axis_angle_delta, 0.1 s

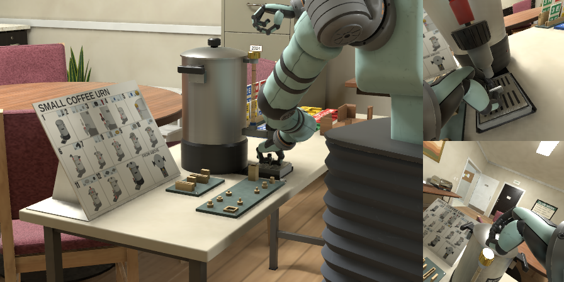R 557 -82 403, 21 58 -79, 79 38 49, 0, tips 14 33 89, 17 43 91, 6 37 57. L 523 -109 26, 24 -41 -88, -89 -46 -2, 0, tips 14 -30 90, 16 -45 92, 5 -38 54. Base. Camera -718 1245 548, 72 -65 -24, -67 -74 0

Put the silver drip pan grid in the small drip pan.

right position: 0.0 0.0 0.0; rotation: 0.29 0.95 0.09 0.1; thumb: 0.1 0.2 0.0; index: 0.1 -0.1 -0.1; middle: 0.0 0.0 -0.1
left position: 0.0 0.0 -0.5; rotation: 0.26 0.69 0.68 0.1; thumb: 0.1 -0.4 -0.2; index: 0.1 0.5 -0.3; middle: 0.0 0.0 0.0
base: 0.0 0.0 0.0
